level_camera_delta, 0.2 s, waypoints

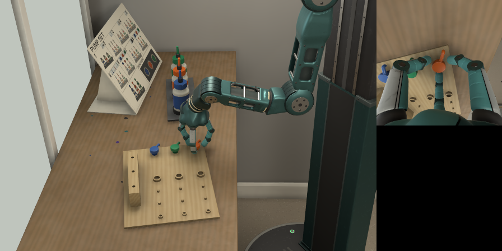R -26 1065 1457, 0 100 0, 78 0 -62, 39, tips 0 -28 153, 24 14 153, -24 14 153. Base. Camera 1094, -3 56 83, 100 5 0

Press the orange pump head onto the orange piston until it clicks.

R500500500500500500486t500509500i492495500m508495500 B500500500
